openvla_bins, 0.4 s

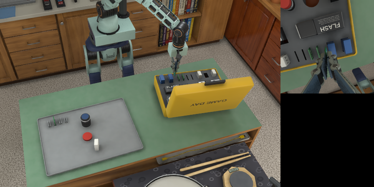R 200 -142 1830, -3 66 75, -98 14 -16, 2. Base. Camera 2294, 2 -67 -74

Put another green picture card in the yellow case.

190 129 151 127 129 129 0 128 128 128
